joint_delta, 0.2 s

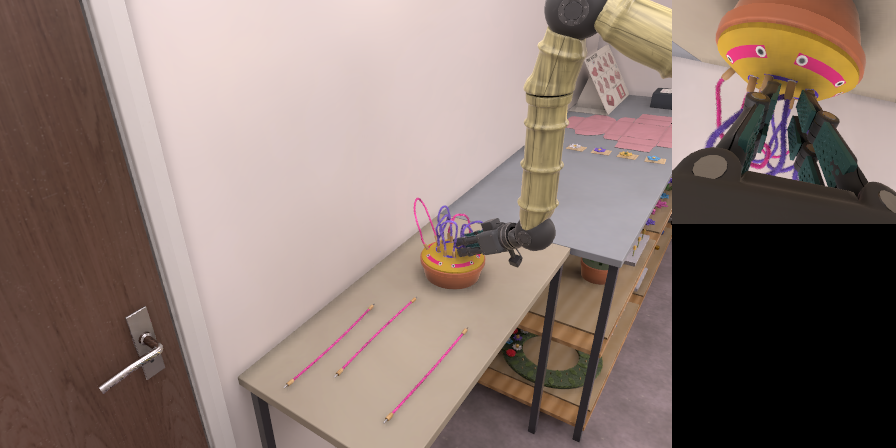R joints 118 -5 0 119 20 58 3, 766 -248 121, 82 -24 -52, 28 96 0, 22. Torso joints 743. Base. Camera 282 865 847, 56 -68 -48, -79 -61 -8

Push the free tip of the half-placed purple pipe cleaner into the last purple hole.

R501499501503503502500501 B500500500
